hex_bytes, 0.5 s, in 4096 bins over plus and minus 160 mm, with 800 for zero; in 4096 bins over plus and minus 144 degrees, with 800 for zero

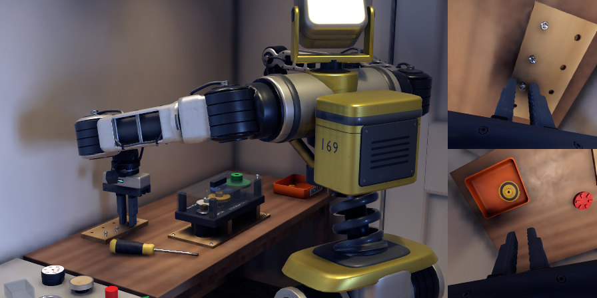R 147 412 1942, 0 100 0, -69 0 -73, 16. L -238 572 1613, 0 100 0, -88 0 47, 19. Base. Camera 600, 0 24 97, 100 0 0

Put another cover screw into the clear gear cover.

800800800800800800DB580980A802800800800FFF800800800
